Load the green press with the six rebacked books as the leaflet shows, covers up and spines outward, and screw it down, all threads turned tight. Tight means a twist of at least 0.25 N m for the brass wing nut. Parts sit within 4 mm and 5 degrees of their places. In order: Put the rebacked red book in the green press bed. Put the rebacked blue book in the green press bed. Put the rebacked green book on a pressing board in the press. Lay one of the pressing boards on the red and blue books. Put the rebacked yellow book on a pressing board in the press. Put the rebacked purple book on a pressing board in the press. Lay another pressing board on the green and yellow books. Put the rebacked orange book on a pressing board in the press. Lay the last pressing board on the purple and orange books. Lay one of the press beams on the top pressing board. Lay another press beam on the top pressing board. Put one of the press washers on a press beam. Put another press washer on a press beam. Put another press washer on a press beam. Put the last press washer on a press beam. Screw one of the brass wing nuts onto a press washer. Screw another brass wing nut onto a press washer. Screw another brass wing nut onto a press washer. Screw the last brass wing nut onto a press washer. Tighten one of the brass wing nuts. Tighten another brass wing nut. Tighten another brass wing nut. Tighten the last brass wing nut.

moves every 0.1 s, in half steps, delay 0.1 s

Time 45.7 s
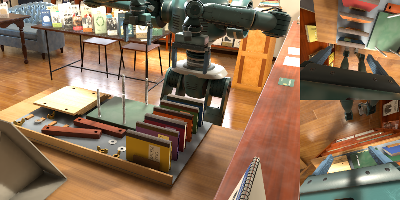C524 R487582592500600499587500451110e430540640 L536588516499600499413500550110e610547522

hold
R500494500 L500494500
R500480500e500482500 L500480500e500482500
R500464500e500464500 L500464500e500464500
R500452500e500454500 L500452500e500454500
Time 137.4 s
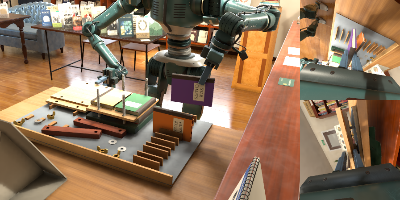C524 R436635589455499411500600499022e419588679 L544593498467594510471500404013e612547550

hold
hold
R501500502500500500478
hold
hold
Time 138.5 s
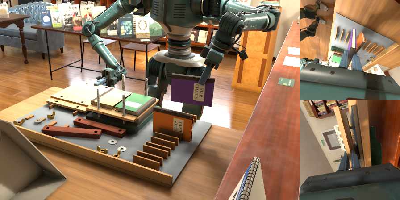C524 R436635588455499411500600499009e419588678 L544593498467594510471500404013e612547550

R499460496
R498440491e482470504
R498428484e480466500
R492406473e478460502
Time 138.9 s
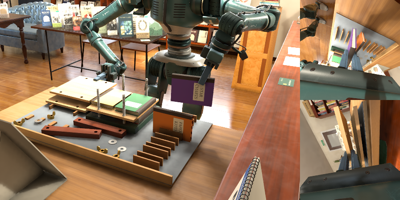C524 R436627587455500411501600500009e416585679 L544593498467594510471500404013e612547550

R493392462e477460500
R505386451e484466482
R525398445e492480461
R559428436
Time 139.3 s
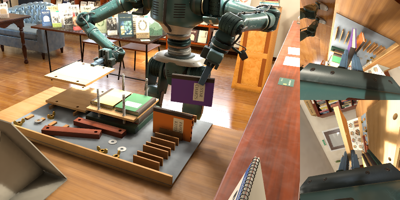C524 R436605579455501411501600500009e412577678 L544593498467594510471500404013e612547550

R585464431
R603488430e550550392
R605496433e562546394
R608498434e571542399
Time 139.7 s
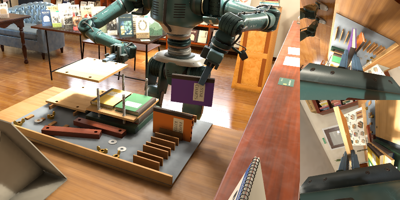C524 R454598564455500411500600500009e418582660 L544593498467594510471500404013e612547550

R605500433e580538407
R603504437e584532416
R594510442500500500500e583524428
R572520459
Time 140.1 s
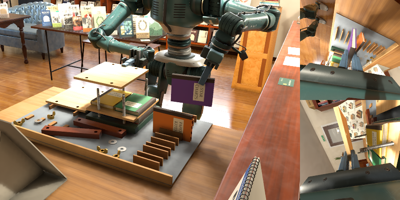C524 R476599551455500411500600500009e434590640 L544593498467594510471500404013e612547550

R543526477
R518520491
hold
hold
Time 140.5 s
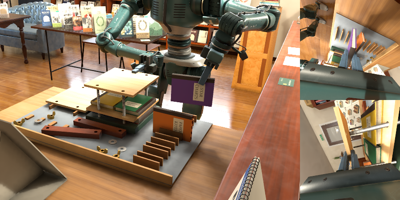C524 R484603546455501411501600501009e445594634 L544593498467594510471500404013e612547550

hold
R500498503496500501500
hold
R500498500
hold
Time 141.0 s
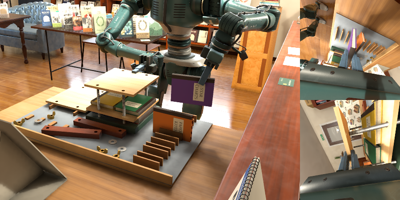C524 R484603546455500411501600499009e444594634 L544593498467594510471500404013e612547550

hold
hold
R501504502497500502500
R501510502
R501516502
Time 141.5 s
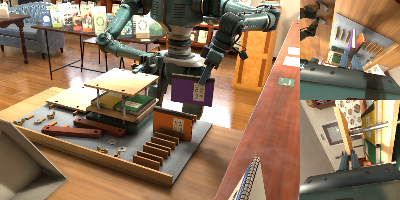C524 R484604546455499411500600499009e445594634 L544593498467594510471500404013e612547550

R500518500
R500526500
R500536500
R501552502
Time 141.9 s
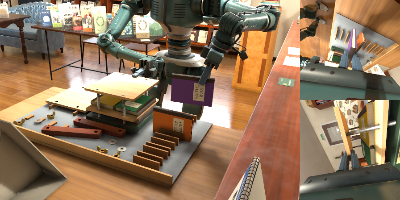C524 R484609546455499411500600499009e446595635 L544593498467594510471500404013e612547550

R501560502e518514504
R501554502
R500538500500500500510
R500518500500500500505
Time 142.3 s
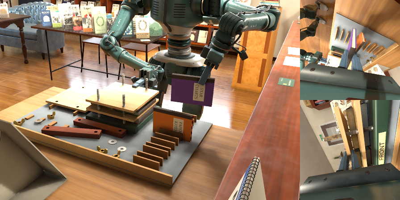C524 R484620546455499411500600499009e449598636 L544593498467594510471500404013e612547550

hold
hold
hold
hold
R509502521
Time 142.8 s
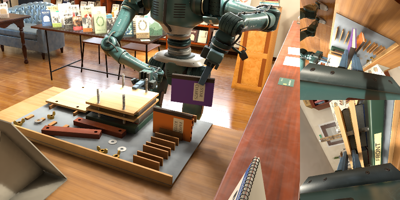C524 R484622546455499411500600499014e450599636 L544593498467594510471500404013e612547550

R519498541
R520482548
R508456542
R491422530e461476502
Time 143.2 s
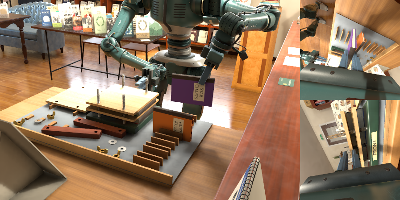C524 R487619554455499411500600499014e449601639 L544593498467594510471500404013e612547550

R475392517503500498540e448460495 L498498501498502501500
R466384509509500485540e445456497 L492496506495510506500
R465398507516498472540e450462504 L484494515491520515500
R467430506526498455540e460472511 L474490525485532527500
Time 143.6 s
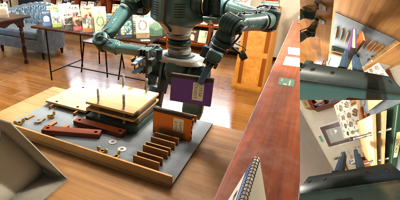C524 R482598558456507410507600504029e440594639 L543592499464593509467497406013e612547550

R471460505534498443540e470480513 L466488534479542534500
R478478504538498435540e475486514 L462484540476548537500
R482484506538496432540 L459484542477552538500
R483486508540496434540 L456486547477552538500
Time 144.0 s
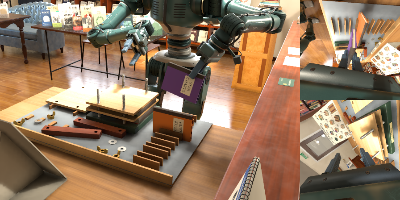C524 R477590559469545416546584528065e433589641 L536590506446584509443472423013e619549553

R483486508541496432540 L452490553477548538500
R485484509541496432532 L450492559477546536500
R486480511541498432500 L448494563479544534500
R492478509542502434500 L443496570479542532500
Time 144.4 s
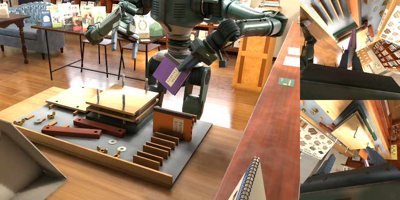C524 R473586561502575434576542549101e429587643 L526588517430569518432444452013e622553556

R501476504544508436500 L440498572481540530500
R518476496548518445500e511470456 L439500575482540529500
R533478490552528457500e503444445 L441502574482540529500
R543478484554536465500e498426443 L445500573482538529500e475524491
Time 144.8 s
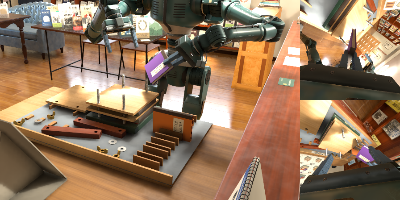C524 R475581561533585459588489546110e431584638 L513588533424557531436425482013e620558556

R545480483555540470500e508430445 L449500568484536528500e473524491
R545478483555540473500e516436449 L459500555487528523500
R545480486552536475500e521446456 L473500537491518515500
R536482487540530479500e515456468 L486500518495510506500
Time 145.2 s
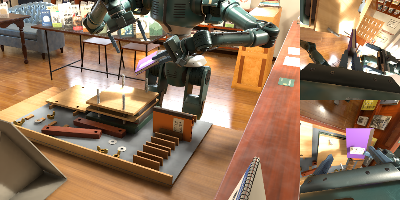C524 R484576558544589484590457510110e432569626 L503588545423547543449414504013e615563554

R527490489526520485500e512476480
R522510493514510492500
R523530497
R522540498
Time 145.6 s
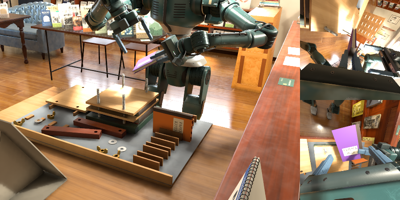C524 R490576556551586494586449490110e436564621 L502588547424547544451413507013e614564554

R519536498
R512522499 L500498500
hold
L500498500501500502500
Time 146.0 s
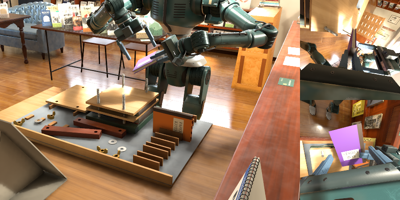C524 R493582555551586494586449490110e437568621 L502588547424547544451413507013e614564554

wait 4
L500500500
hold
hold
B504500500
B516501501
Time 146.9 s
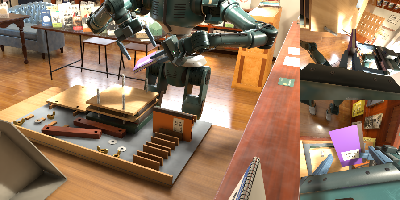C524 R493582555551586494586449491110e437568621 L502588547423547544451413507013e614565554

B532501503
R498504494 B546502504
B555502505
B557502505
